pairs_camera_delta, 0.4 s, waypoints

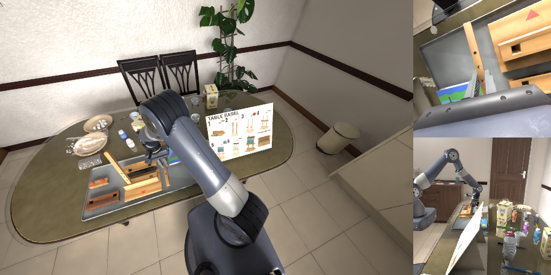R -236 153 771, 18 75 64, -95 30 -9, 15. Base. Camera 769, 0 -63 -78

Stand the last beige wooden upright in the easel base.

position x=-4 y=-55 z=-45 rotation rx=+26.8 ry=-1.0 rz=+0.9 grip=-15 | base forward=+0 left=+0 turn_left=+0.0
